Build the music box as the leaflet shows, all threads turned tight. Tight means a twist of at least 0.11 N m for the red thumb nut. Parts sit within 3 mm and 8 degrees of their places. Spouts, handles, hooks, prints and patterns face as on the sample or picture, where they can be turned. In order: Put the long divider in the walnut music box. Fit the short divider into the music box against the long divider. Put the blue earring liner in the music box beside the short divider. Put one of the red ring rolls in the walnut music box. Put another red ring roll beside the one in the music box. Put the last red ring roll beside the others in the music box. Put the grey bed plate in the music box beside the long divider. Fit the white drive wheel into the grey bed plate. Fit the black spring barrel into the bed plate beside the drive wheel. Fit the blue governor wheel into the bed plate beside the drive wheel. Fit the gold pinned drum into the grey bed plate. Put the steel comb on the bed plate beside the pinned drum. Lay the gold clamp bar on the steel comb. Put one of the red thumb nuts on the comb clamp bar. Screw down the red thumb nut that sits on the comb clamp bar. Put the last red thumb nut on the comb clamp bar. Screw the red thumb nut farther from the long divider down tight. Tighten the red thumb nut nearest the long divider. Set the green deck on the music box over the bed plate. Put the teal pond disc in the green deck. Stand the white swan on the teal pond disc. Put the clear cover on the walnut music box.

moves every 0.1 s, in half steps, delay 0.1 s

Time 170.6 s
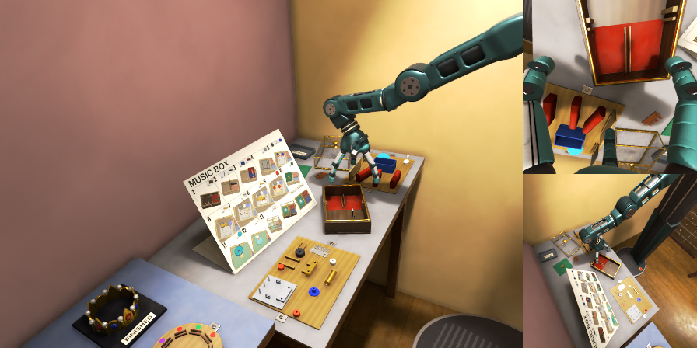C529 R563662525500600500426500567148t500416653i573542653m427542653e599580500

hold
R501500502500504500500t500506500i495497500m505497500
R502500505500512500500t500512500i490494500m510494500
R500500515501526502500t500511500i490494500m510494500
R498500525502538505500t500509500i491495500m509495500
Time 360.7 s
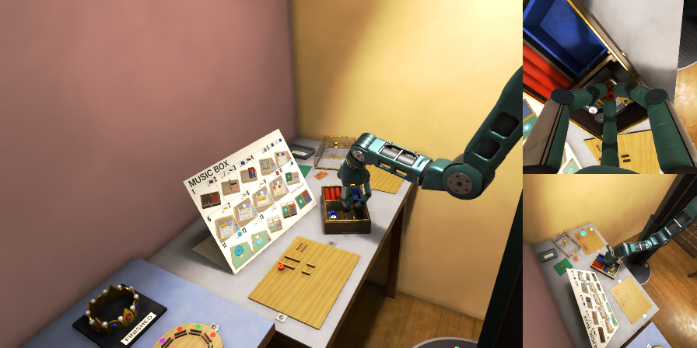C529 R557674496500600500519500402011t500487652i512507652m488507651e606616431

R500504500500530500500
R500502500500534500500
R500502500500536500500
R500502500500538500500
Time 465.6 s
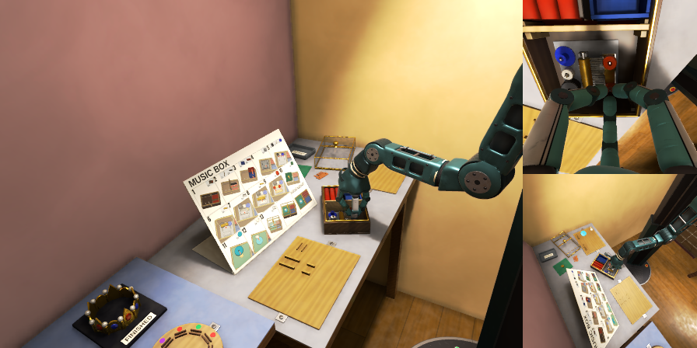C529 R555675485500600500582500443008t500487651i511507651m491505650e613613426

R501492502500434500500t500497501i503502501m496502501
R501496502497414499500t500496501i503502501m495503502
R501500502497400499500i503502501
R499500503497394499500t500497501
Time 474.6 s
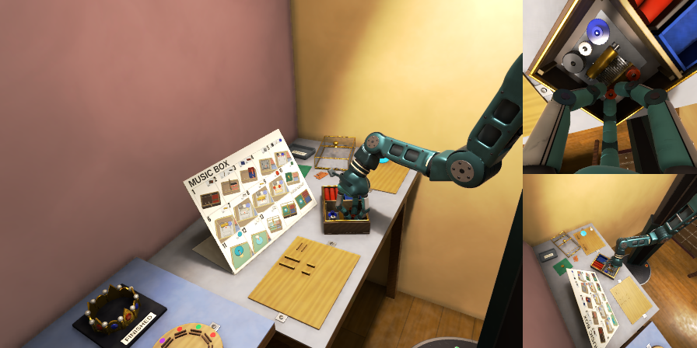C529 R555677485500600501599500514012t500486653i513508653m488507653e610610434

Rt500515492i481489488m518490488
Ri481489488
R501498502500502500500
R501500502500504500500
R501500502500506500500
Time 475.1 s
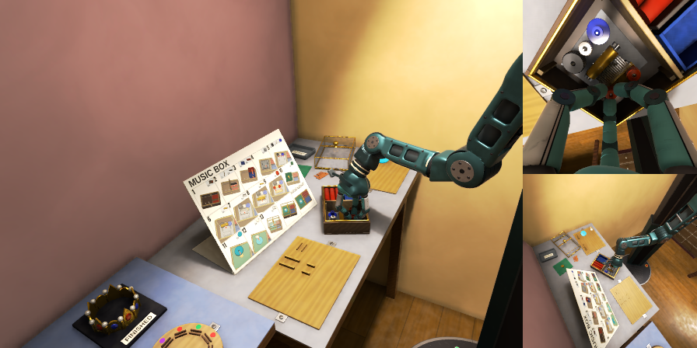C529 R555677485500600501599500513010t500487652i513507652m489507652e610610434

R500502500500512500500t500516491i478487486m520489487
R500504500500520500500t500518489i476486483m522487484
R500504500500530500500t500520488i474485481m524486482
R500504500500538500500
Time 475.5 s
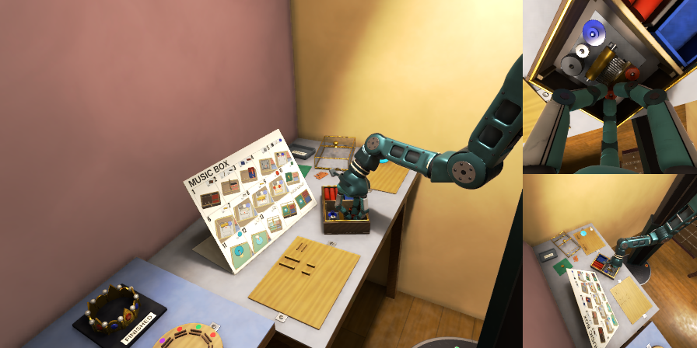C529 R554677485500600501600500502010t500488652i512507652m489507652e611611432

R502504499500544500500i475485482m525486482
R501504497500546500500
R499504496500548500500i477487484
R498504494500548500500
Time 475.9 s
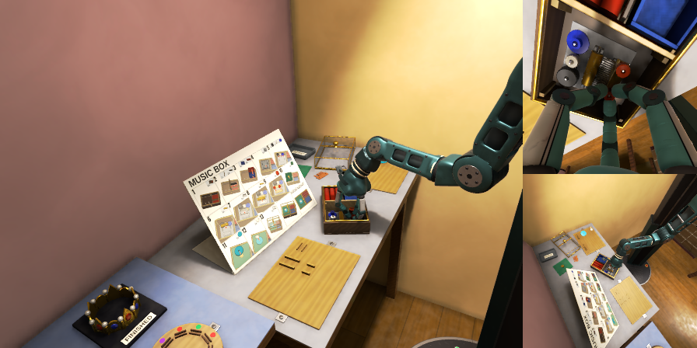C529 R555677486500600500596500472009t500487652i510506651m487507653e612612429

R495506493500546500500i479488485m526485480
R495506493502542499500
R494506496504534500500i481489486m525485480
R493508498504524500500i482490488m524485481
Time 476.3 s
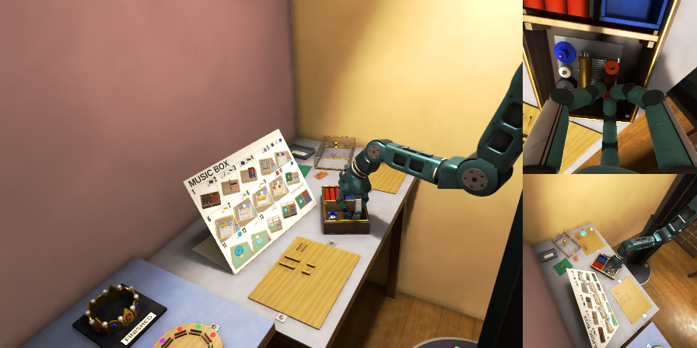C529 R555677485500600499585500447008t500484653i507504649m490506652e613612426

R494510500504514499500t500523487i484491490m519488486
R496512501501508497500t500518490i489493494m514490491
Rt500507497m511494494
Rt500508496i488493492m512493492
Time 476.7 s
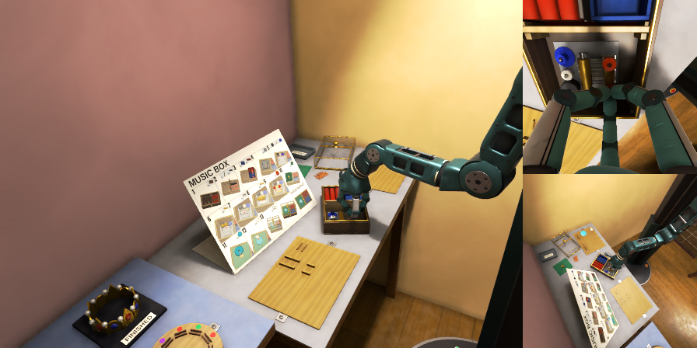C529 R555676485500600501580501440003t500491650i509505651m491505650e613612426

Rt500506497i489494493m511494494
R498514501t500505497i491495494m509495494
R498510501499496498500t500499500i497498498m503498498
R498502501499494498500t500493502i504503501m496502501
R498488501500492500500t500490503i508504502m493504502
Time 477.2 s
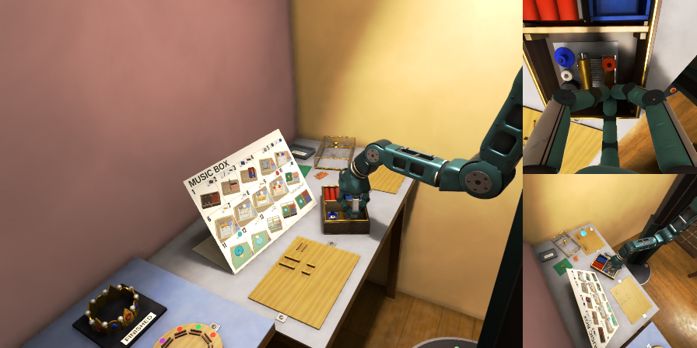C529 R555676485500600501581500441003t500491649i509505650m491505650e613613426

R498474501500492500500t500489504i509505503m492505503
R499464498500494500500t500494502i506503502
R499464496498494501500i502501501m498501501
R499470496498492501500t500500499
